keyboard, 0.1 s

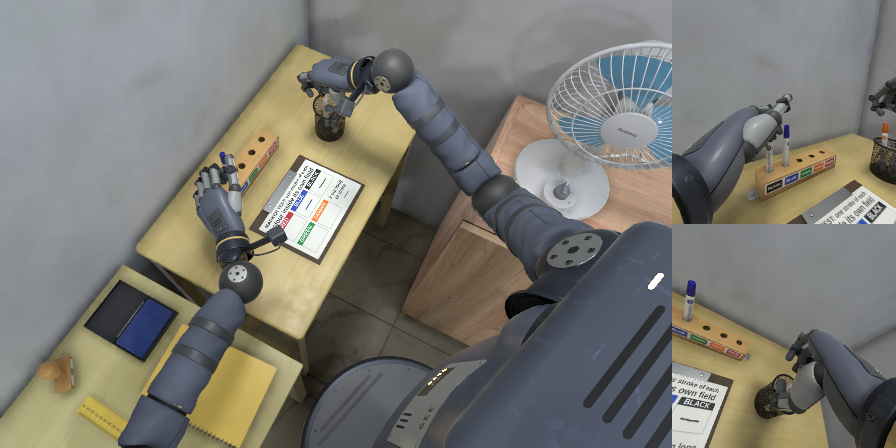R -10 710 624, -19 98 11, -77 -22 59, 19, tips 17 23 106, 17 71 107, 6 43 74, -10 41 64, -21 39 59. L -166 741 443, 15 54 83, 69 54 -48, 0, tips 64 -96 79, 23 -69 99, 5 -72 105, -13 -67 100, -30 -59 85. Base. Camera 869, 3 90 44, 100 -4 0

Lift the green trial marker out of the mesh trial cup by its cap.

R> d16 f3 w10 i1 e2 j1
